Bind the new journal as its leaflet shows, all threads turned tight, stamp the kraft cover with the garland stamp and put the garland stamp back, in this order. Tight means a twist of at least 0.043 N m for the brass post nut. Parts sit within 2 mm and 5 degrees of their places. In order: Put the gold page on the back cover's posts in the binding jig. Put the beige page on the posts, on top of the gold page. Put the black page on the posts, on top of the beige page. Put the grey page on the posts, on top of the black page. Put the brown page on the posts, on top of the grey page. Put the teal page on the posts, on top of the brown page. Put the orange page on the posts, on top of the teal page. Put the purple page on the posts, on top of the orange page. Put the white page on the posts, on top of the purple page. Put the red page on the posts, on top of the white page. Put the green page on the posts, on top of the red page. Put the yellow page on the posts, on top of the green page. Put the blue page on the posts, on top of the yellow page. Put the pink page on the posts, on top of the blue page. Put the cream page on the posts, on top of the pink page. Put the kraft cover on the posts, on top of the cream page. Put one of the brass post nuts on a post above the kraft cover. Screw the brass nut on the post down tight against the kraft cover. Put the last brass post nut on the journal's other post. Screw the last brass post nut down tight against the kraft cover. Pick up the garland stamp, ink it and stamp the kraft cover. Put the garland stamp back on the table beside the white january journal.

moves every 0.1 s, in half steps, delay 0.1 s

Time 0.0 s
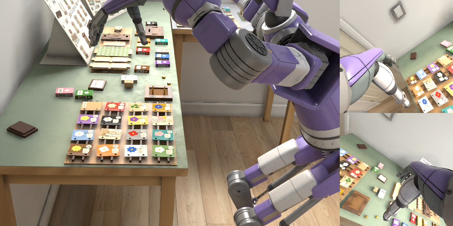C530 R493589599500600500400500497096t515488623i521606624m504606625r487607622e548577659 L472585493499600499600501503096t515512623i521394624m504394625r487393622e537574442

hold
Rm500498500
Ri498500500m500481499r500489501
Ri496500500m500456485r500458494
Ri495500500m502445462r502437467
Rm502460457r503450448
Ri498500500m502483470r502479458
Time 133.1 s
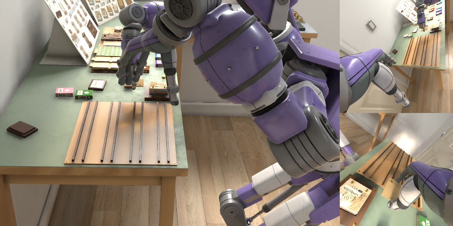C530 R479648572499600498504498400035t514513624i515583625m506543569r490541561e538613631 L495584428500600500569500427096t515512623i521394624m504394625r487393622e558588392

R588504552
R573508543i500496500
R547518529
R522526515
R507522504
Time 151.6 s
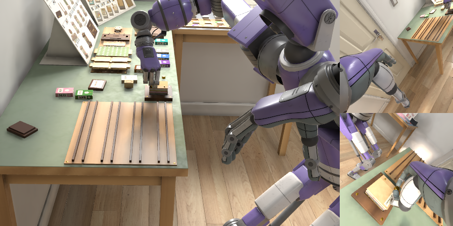C530 R489656576500600500530500405006t518532606i518561608m507544570r490542562e547585603 L541584373500600500590500457096t515512623i521394624m504394625r487393622e612588362

Rt490501501i509498500
Rt491502500i508496500
Rt496503500i504495500
Rt502506499i498493498
Rt506509498i495491497
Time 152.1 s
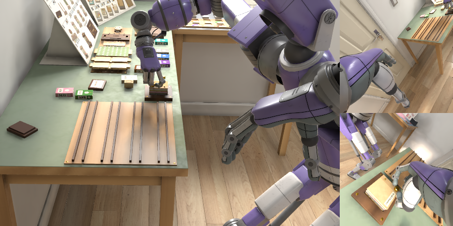C530 R489656576500600500530500405000t509536606i527556607m507544570r490542562e547585603 L541584373500600500590500457096t515512623i521394624m504394625r487393622e612588362

Rt506507498i495493497
Rt505505498
Rt505505498
Rt505505497i496494496
Rt506505497
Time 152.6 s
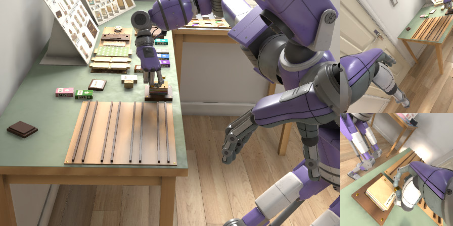C530 R489656576500600500530500405000t512536607i524556609m507544570r490542562e547585603 L541584373500600500590500457096t515512623i521394624m504394625r487393622e612588362

Rt506506497i496493496
Rt506506497i497493496
Rt505507496
Rt504507496
Rt500499500i499499499
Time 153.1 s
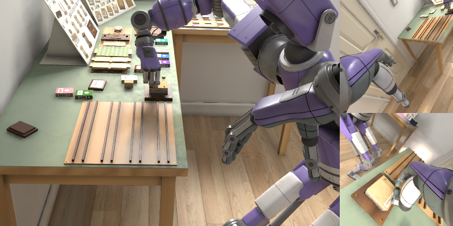C530 R489656576500600500530500405001t519535606i519558609m507544570r490542562e547585603 L541584373500600500590500457096t515512623i521394624m504394625r487393622e612588362

Rt500498500i499502499
Rt500497500i499504499
Rt499497500i501503499
R500502500t495499500i505501500
Rt491501500i508498500
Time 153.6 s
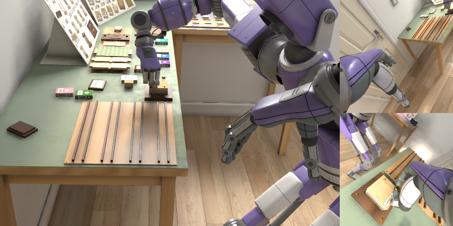C530 R489656576500600500530500405006t517532606i520562608m507544570r490542562e546585603 L541584373500600500590500457096t515512623i521394624m504394625r487393622e612588362

Rt490502500i509496500
Rt493503500i505496500
Rt499505499i500494498
Rt504508498i495492497
Rt506509498i494491497
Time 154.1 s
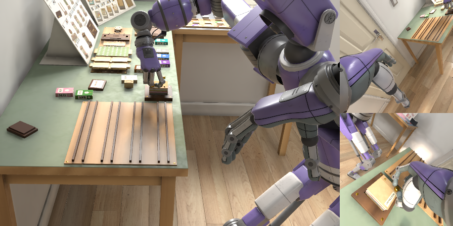C530 R489656576500600500530500405000t509537606i526555607m507544570r490542562e546585603 L541584373500600500590500457096t515512623i521394624m504394625r487393622e612588362

Rt506505499i496494498
hold
Rt506505497
Rt506506496i496493495
Rt506506496
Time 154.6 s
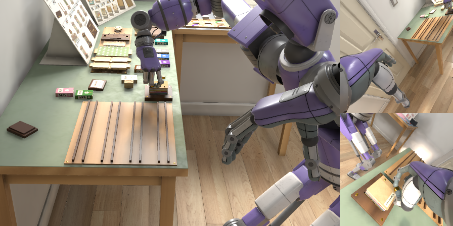C530 R489656576500600500530500405000t513536607i524556609m507544570r490542562e547585603 L541584373500600500590500457096t515512623i521394624m504394625r487393622e612588362

Rt506506496i496493495
Rt505507496
Rt505507496i500492496
Ri501492496
Rt501499500i500501499
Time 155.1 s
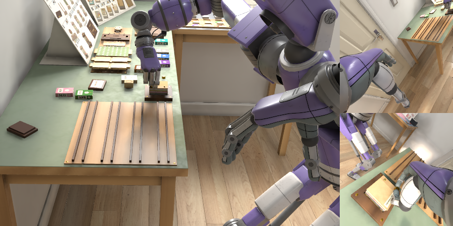C530 R489656576500600499530499405002t519534606i519558609m507544570r490542562e546585603 L541584373500600500590500457096t515512623i521394624m504394625r487393622e612588362

Rt500497500i499504499
hold
Rt496498500i503502500
Rt492500500i507499500
Rt489502500i509497500
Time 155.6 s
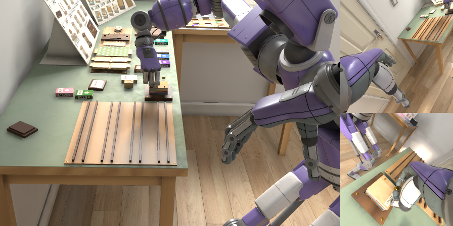C530 R489656576500600500530500405006t515532606i521562608m507544570r490542562e546585603 L541584373500600500590500457096t515512623i521394624m504394625r487393622e612588362

Ri507496500
Rt497504499i502495499
Rt503507499i497492498
Rt506509498i495491497
Rt507506498
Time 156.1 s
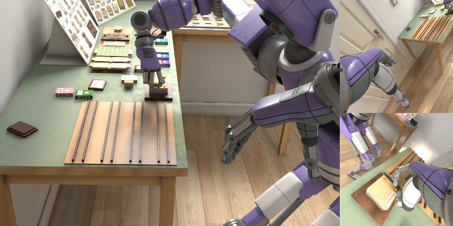C530 R489656576500600500530500405000t509537606i526555608m507544570r490542562e547585603 L541584373500600500590500457096t515512623i521394624m504394625r487393622e612588362

Rt506505498i496494497
Ri496494496
Rt506505497
Ri496493496
Rt506506496i496493495
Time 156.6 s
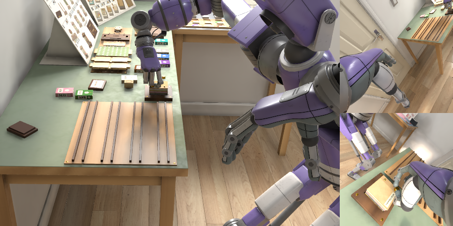C530 R489656576500600500530500405000t514535607i523557609m507544570r490542562e547585603 L541584373500600500590500457096t515512623i521394624m504394625r487393622e612588362

Rt506507496
hold
Rt503507497i500492496
Rt500499500i499500499
Rt501498500i499503499
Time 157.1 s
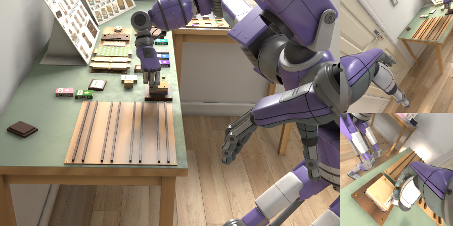C530 R489656576500600500530500405002t519535606i519558609m507544570r490542562e547585603 L541584373500600500590500457096t515512623i521394624m504394625r487393622e612588362

Rt500497500i499504499
Rt498498500i501503500
Rt494499500i505500500
Rt490501500i508498500
Rt490502500i508496500
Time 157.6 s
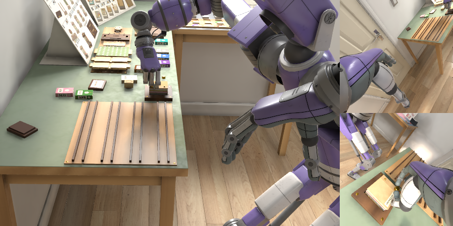C530 R489656576500600500530500405005t513532606i523561608m507544570r490542562e546585603 L541584373500600500590500457096t515512623i521394624m504394625r487393622e612588362

Rt494503500i504495499
Rt501506499i500493498
Rt506508498i496491497
Rt506508498i495492497
Rt506505498
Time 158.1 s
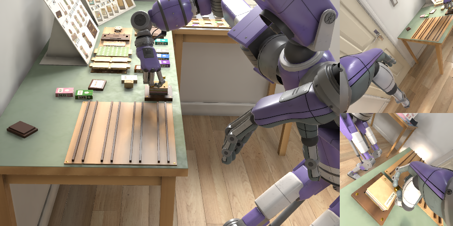C530 R489656576500600500530500405000t510537606i526554608m507544570r490542562e547585603 L541584373500600500590500457096t515512623i521394624m504394625r487393622e612588362

hold
Rt507505497i496494496
Ri496494496
Rt506506497
Rt506506496i496493495
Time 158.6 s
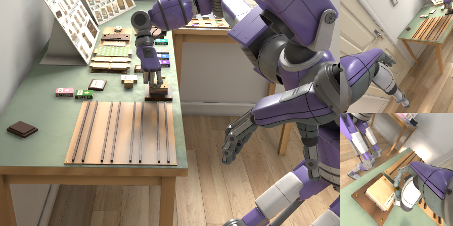C530 R489656576500600500530500405000t514535607i523557609m507544570r490542562e547585603 L541584373500600500590500457096t515512623i521394624m504394625r487393622e612588362

Rt506507496
hold
Ri500492496
Rt501499499i500501499
Rt501497499i500504499
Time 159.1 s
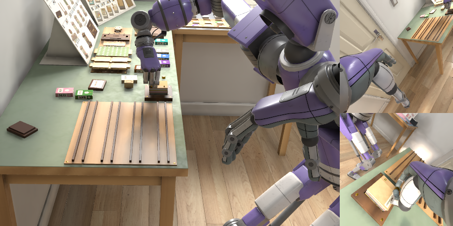C530 R489656576500600500530500405002t519534606i518558609m507544570r490542562e547585603 L541584373500600500590500457096t515512623i521394624m504394625r487393622e612588362

Rt499497500
Rt495498501i504502500
Rt491500501i508499500
Rt489502500i509496500
Rt493503500i506495500
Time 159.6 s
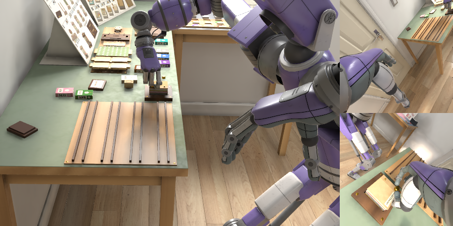C530 R489656576500600500530500405005t511533606i526560608m507544570r490542562e546585603 L541584373500600500590500457096t515512623i521394624m504394625r487393622e612588362

Rt498505499i500494499
Rt504507498i496492497
Rt506509497i495491496
Rt506505498i496493497
Ri496494497
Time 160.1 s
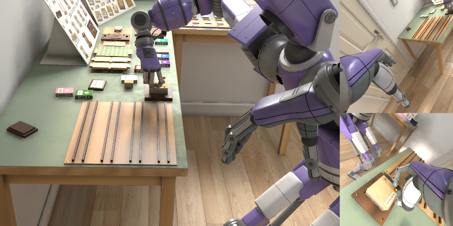C530 R489656576500600500530500405000t510537606i526555608m507544570r490542562e547585603 L541584373500600500590500457096t515512623i521394624m504394625r487393622e612588362

Rt506505498
Rt506505498i496494496
Rt506505497i496494496
Rt507506496i496493495
Ri497493495
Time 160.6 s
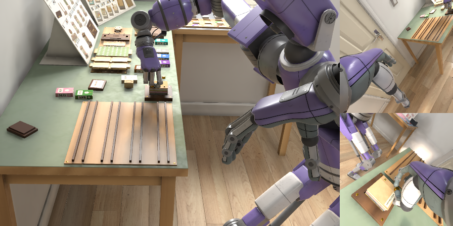C530 R489656576500600500530500405001t516535606i522558609m507544570r490542562e547585603 L541584373500600500590500457096t515512623i521394624m504394625r487393622e612588362

Rt505507496i498492495
Rt503507497
Rt500499500i499500499
Rt500497500i499503499
Ri499504499
